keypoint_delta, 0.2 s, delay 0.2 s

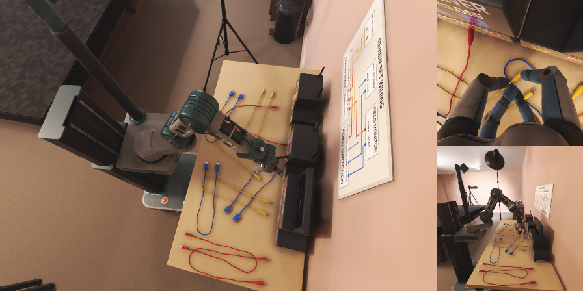R 122 999 307, 12 98 17, -64 21 -74, 14, tips 0 -16 157, 41 0 158, 0 16 158, 8 0 143. Base. Camera 1064, -9 92 38, 100 10 0

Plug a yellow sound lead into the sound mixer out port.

R499504500498501497504499504t500500500i504500500m500500500r500500500 B500500500
